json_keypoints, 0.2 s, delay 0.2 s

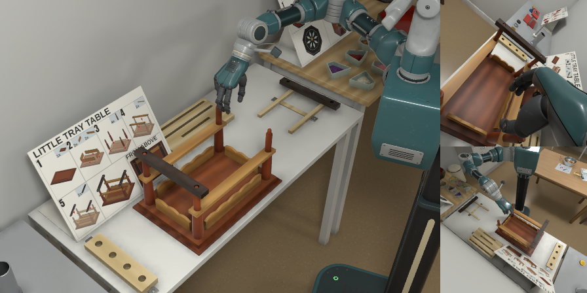R 530 -20 277, -2 2 -100, 32 95 2, 52, tips 15 13 124, 24 81 126, 6 81 125, -10 40 66, -21 39 60. Base. Camera 83 1264 1308, 27 -70 -66, -93 -36 1
{"arm": {"points": [532.1, -22.3, 396.6, 518.1, -53.9, 276.1, 541.4, 14.7, 277.2], "thumb": [14.9, 13.2, 124.3], "index": [23.7, 80.6, 125.7], "middle": [6.3, 80.5, 125.3], "ring": [-10.4, 39.9, 65.9], "little": [-21.4, 39.0, 59.8]}, "base": [0.0, 0.0, 0.000]}

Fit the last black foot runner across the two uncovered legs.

{"arm": {"points": [502.2, -125.8, 396.2, 488.2, -158.3, 275.9, 511.6, -89.6, 276.5], "thumb": [14.7, 12.9, 124.3], "index": [23.7, 80.8, 125.7], "middle": [6.4, 79.9, 125.3], "ring": [-10.5, 39.9, 65.9], "little": [-21.0, 39.0, 60.4]}, "base": [0.0, 0.1, 0.000]}
